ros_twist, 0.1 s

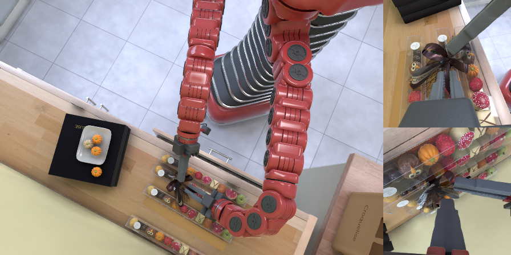R 515 541 91, 34 75 -57, -48 66 58, 0. L 497 586 65, 50 -52 -69, -72 -69 0, 8. Camera 495 573 1029, -5 -19 -98, -97 24 1

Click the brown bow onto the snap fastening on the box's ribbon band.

right_twist: {linear: {x: -0.039, y: -0.093, z: 0.077}, angular: {x: 0.00, y: 0.00, z: 0.00}}
right_gripper: {position: 0.000}
left_twist: {linear: {x: -0.005, y: -0.001, z: 0.011}, angular: {x: 0.00, y: 0.00, z: 0.00}}
left_gripper: {position: 0.000}
